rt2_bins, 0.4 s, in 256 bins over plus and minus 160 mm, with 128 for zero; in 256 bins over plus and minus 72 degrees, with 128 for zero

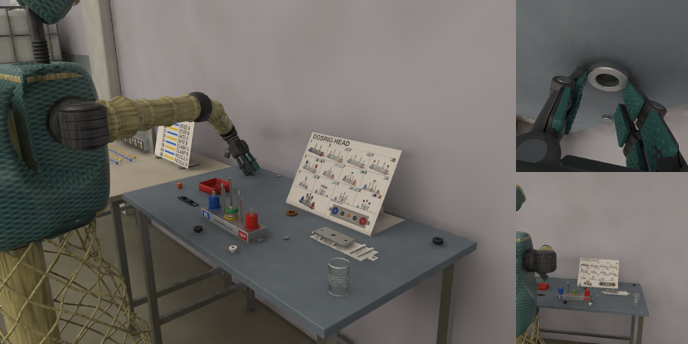R 934 100 31, 14 -60 -79, 97 23 0, 43. Base. Camera -377 -1515 668, 61 73 -30, 76 -65 -4

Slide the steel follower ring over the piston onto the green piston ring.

0 126 126 143 128 128 128 166 128 128 128
